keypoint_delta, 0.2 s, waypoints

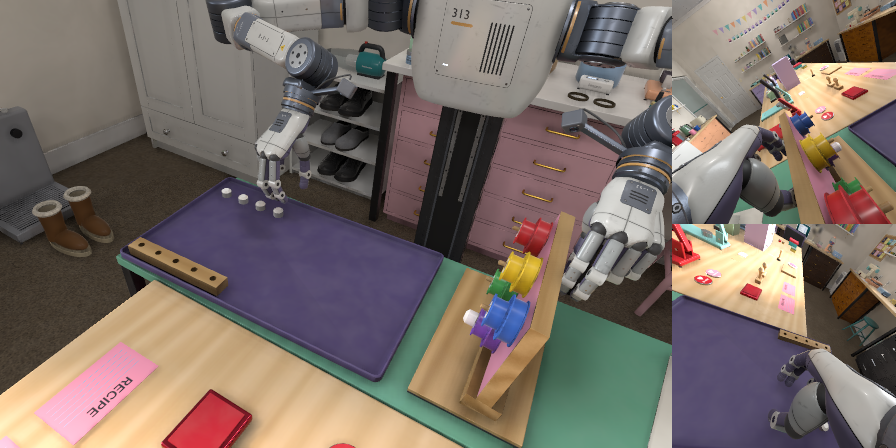R -57 439 679, 18 98 -8, -70 7 -71, 40, tips 15 19 124, 24 74 125, 6 75 125, -10 40 66, -21 39 60. L 319 373 399, -26 95 -18, 45 29 85, 46, tips 15 -16 124, 24 -77 126, 7 -77 125, -10 -40 66, -21 -39 59. Base. Camera 535, 3 60 80, 100 -6 0

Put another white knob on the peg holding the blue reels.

R492507523464508514471502519t500500501i500500500m500500500l499500500 L500500500498499496502501504t500501500i500500500m500500500r500500500l500500499
